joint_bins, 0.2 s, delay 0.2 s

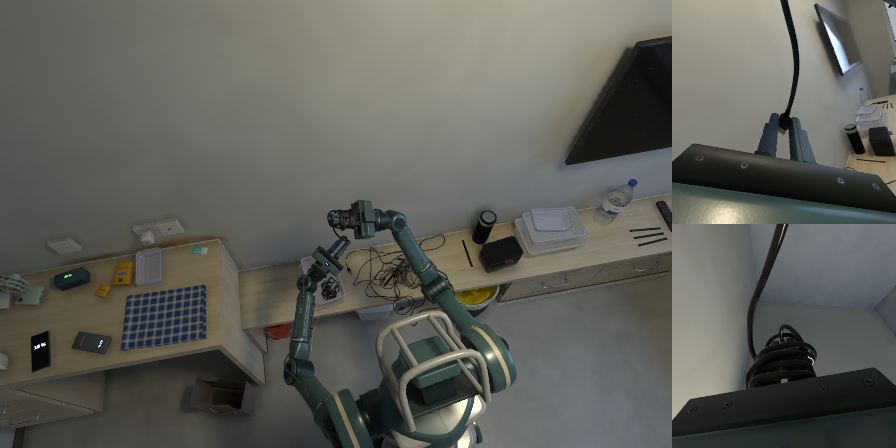R joints 61 1 -15 84 104 -48 117, 545 23 889, 15 87 47, -90 31 -30, 9. L joints 48 15 -43 66 -36 38 43, 628 -29 572, 37 -90 24, -65 -44 -62, 16. Torso joints 404. Base. Camera -92 217 1998, 48 -15 -86, -40 -91 -7

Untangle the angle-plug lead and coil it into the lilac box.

123 120 132 130 131 133 119 0 120 150 121 165 127 84 145 0 128 128 128 128
